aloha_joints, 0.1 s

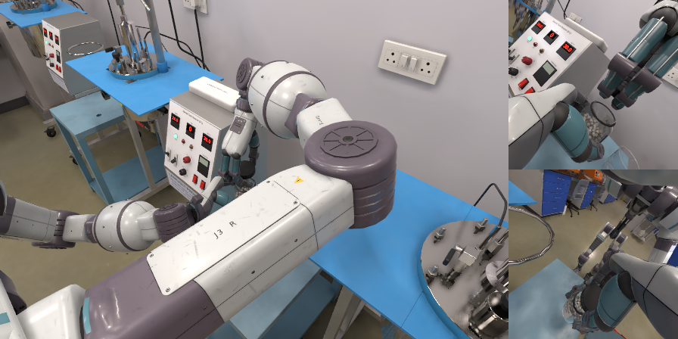R joints 128 17 -102 84 126 -99 -122, 663 34 1002, 10 0 -99, -99 -14 -10, 51, tips 21 19 153, 30 91 154, 5 90 154. L joints 44 28 -48 128 -31 -75 133, 672 29 895, 75 -54 -38, -59 -80 -4, 59, tips 20 -18 153, 30 -95 154, 6 -99 155. Torso joints 420. Camera 230 -436 1579, 53 52 -67, 70 -71 -1
[0.762, 0.491, -0.829, 2.237, -0.540, -1.303, 2.325, 0.49, 0.020, -0.018, 0.153, 0.030, -0.095, 0.154, 0.006, -0.099, 0.155, 2.241, 0.288, -1.789, 1.466, 2.208, -1.728, -2.126, 0.43, 0.021, 0.019, 0.153, 0.030, 0.091, 0.154, 0.005, 0.090, 0.154, 0.420]

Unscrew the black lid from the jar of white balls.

[0.757, 0.473, -0.876, 2.212, -0.552, -1.284, 2.305, 0.37, 0.024, -0.052, 0.146, 0.030, -0.074, 0.150, 0.006, -0.086, 0.152, 2.275, 0.379, -1.768, 1.572, 2.212, -1.563, -1.923, 0.31, 0.024, 0.051, 0.146, 0.029, 0.070, 0.149, 0.006, 0.078, 0.151, 0.420]
